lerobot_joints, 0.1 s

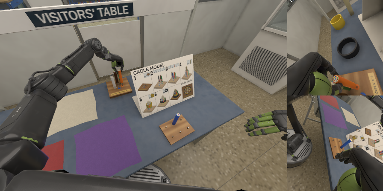R joints 48 106 -58 102 136 -79 -94, 280 -452 1001, 0 0 -100, 9 100 0, 96, tips 15 -12 123, 21 106 124, 4 106 125, -13 107 122, -28 104 102. L joints 76 30 -64 48 88 -64 -32, 672 223 963, -1 0 -100, -73 69 1, 6, tips 16 -31 124, 16 -61 125, 7 -45 63, -10 -43 56, -22 -42 51. Torso joints 440. Base. Head 5 50. Camera 99 5 1405, 64 6 -77, 9 -100 0
{"right_j1.pos": 47.8, "right_j2.pos": 105.6, "right_j3.pos": -58.5, "right_j4.pos": 101.8, "right_j5.pos": 136.3, "right_j6.pos": -78.7, "right_j7.pos": -94.1, "right_grip.pos": 100, "right_thumb_x.pos": 14.9, "right_thumb_y.pos": -12.0, "right_thumb_z.pos": 123.1, "right_index_x.pos": 21.1, "right_index_y.pos": 105.7, "right_index_z.pos": 124.2, "right_middle_x.pos": 4.0, "right_middle_y.pos": 106.3, "right_middle_z.pos": 125.3, "right_ring_x.pos": -12.5, "right_ring_y.pos": 106.7, "right_ring_z.pos": 121.6, "right_little_x.pos": -28.1, "right_little_y.pos": 104.4, "right_little_z.pos": 102.2, "left_j1.pos": 76.4, "left_j2.pos": 29.6, "left_j3.pos": -64.5, "left_j4.pos": 47.6, "left_j5.pos": 87.6, "left_j6.pos": -63.9, "left_j7.pos": -32.5, "left_grip.pos": 7, "left_thumb_x.pos": 16.1, "left_thumb_y.pos": -31.4, "left_thumb_z.pos": 124.0, "left_index_x.pos": 15.9, "left_index_y.pos": -60.5, "left_index_z.pos": 125.2, "left_middle_x.pos": 6.9, "left_middle_y.pos": -44.8, "left_middle_z.pos": 62.9, "left_ring_x.pos": -10.2, "left_ring_y.pos": -43.1, "left_ring_z.pos": 55.9, "left_little_x.pos": -21.7, "left_little_y.pos": -41.6, "left_little_z.pos": 50.9, "t1.pos": 440.2, "forward.pos": 0.0, "left.pos": 0.0, "turn_left.pos": 0.0, "pan.pos": 5.0, "tilt.pos": 50.0}

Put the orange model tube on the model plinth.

{"right_j1.pos": 47.8, "right_j2.pos": 105.6, "right_j3.pos": -58.5, "right_j4.pos": 101.8, "right_j5.pos": 136.3, "right_j6.pos": -78.7, "right_j7.pos": -94.1, "right_grip.pos": 100, "right_thumb_x.pos": 14.9, "right_thumb_y.pos": -12.0, "right_thumb_z.pos": 123.1, "right_index_x.pos": 21.1, "right_index_y.pos": 105.6, "right_index_z.pos": 124.3, "right_middle_x.pos": 3.9, "right_middle_y.pos": 106.3, "right_middle_z.pos": 125.3, "right_ring_x.pos": -12.6, "right_ring_y.pos": 106.7, "right_ring_z.pos": 121.6, "right_little_x.pos": -28.2, "right_little_y.pos": 104.3, "right_little_z.pos": 102.2, "left_j1.pos": 75.7, "left_j2.pos": 30.1, "left_j3.pos": -64.4, "left_j4.pos": 48.6, "left_j5.pos": 87.2, "left_j6.pos": -63.0, "left_j7.pos": -32.2, "left_grip.pos": 0, "left_thumb_x.pos": 18.1, "left_thumb_y.pos": -47.5, "left_thumb_z.pos": 118.9, "left_index_x.pos": 18.5, "left_index_y.pos": -45.4, "left_index_z.pos": 120.1, "left_middle_x.pos": 6.8, "left_middle_y.pos": -44.8, "left_middle_z.pos": 62.9, "left_ring_x.pos": -10.3, "left_ring_y.pos": -43.4, "left_ring_z.pos": 55.7, "left_little_x.pos": -21.0, "left_little_y.pos": -40.8, "left_little_z.pos": 51.6, "t1.pos": 440.2, "forward.pos": -0.1, "left.pos": 0.0, "turn_left.pos": 0.0, "pan.pos": 4.9, "tilt.pos": 50.0}
